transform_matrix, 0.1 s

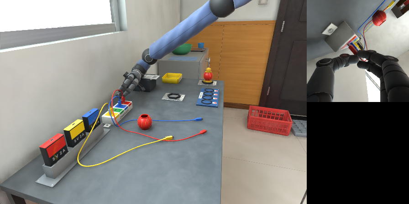R 865 -280 82, -4 98 -18, -72 9 69, 0, tips 0 -8 159, 15 7 162, -15 9 159. Base. Camera 456 441 397, 31 -86 -40, -95 -32 -3
matrix: -0.694 -0.719 -0.045 0.865 -0.157 0.090 0.984 -0.280 -0.703 0.689 -0.175 0.082; gripper: 0.000; thumb: 0.000 -0.008 0.159; index: 0.015 0.007 0.162; middle: -0.015 0.009 0.159
base: 0.000 0.000 0.000

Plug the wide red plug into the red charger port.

matrix: -0.696 -0.717 -0.047 0.865 -0.167 0.099 0.981 -0.282 -0.699 0.690 -0.188 0.077; thumb: 0.000 -0.005 0.156; index: 0.015 0.001 0.159
